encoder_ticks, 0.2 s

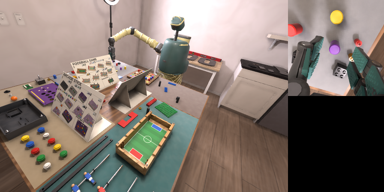R joints 135 61 35 93 -70 -75 5, 736 -542 84, 1 1 -100, 26 -97 0, 56. Torso joints 443. Base. Camera 1702 946 667, -64 -52 -56, -69 71 13
3586,2745,2444,3109,1250,1190,2100,56,443,0,0,2048

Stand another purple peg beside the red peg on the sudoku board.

3571,2751,2453,3114,1240,1196,2105,42,443,0,0,2048
